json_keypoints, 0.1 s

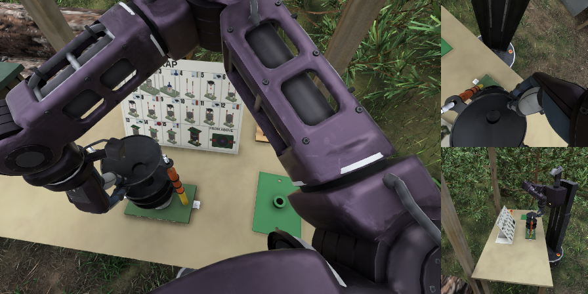R 333 93 259, 54 -32 -78, -68 40 -62, 0, tips 13 35 104, 20 43 105, 5 44 105, -9 36 47, -18 35 43. Base. Camera 116 -27 631, 51 -20 -84, -37 -93 0
{"arm": {"points": [268.4, 131.3, 353.4, 339.4, 89.4, 265.6, 325.9, 97.3, 253.2], "thumb": [12.8, 35.4, 103.6], "index": [20.2, 43.2, 105.2], "middle": [5.3, 43.5, 104.6], "ring": [-8.6, 36.0, 47.0], "little": [-18.3, 35.4, 42.7]}, "base": [0.0, 0.0, 0.000]}

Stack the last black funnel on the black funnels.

{"arm": {"points": [268.1, 131.2, 348.2, 339.1, 89.2, 260.5, 325.6, 97.1, 248.0], "thumb": [21.2, 72.8, 77.4], "index": [13.1, 20.2, 91.3], "middle": [3.4, 22.2, 88.9], "ring": [-8.9, 35.4, 46.8], "little": [-18.0, 35.4, 42.6]}, "base": [0.1, 0.1, 0.000]}
